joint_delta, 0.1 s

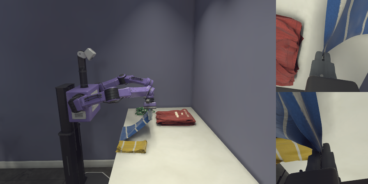R joints 109 20 69 72 -41 -115 -5, 588 -149 965, 0 -26 -97, 100 1 0, 6. L joints 111 25 71 74 -36 -105 -11, 584 121 987, 0 0 -100, -100 -1 0, 2. Torso joints 701. Base. Camera 559 -1463 1456, -4 98 -21, 100 4 -3

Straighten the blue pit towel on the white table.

R499499500497498501497496 L499499500497499501498498 B500500500
